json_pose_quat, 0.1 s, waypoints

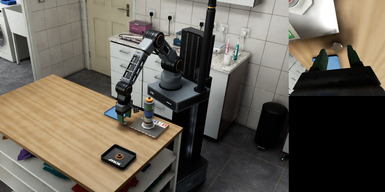R 525 117 51, -1 0 -100, 96 29 -1, 55. Base. Camera 1338 1299 1001, -55 -68 -49, -79 62 3
{"arm": {"position": [0.525, 0.117, 0.051], "rotation": [0.003, -0.597, -0.802, 0.004], "gripper": 0.055}, "base": [0.000, 0.000, 0.000]}

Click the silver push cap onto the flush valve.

{"arm": {"position": [0.524, 0.116, 0.034], "rotation": [0.004, -0.599, -0.801, 0.004]}}
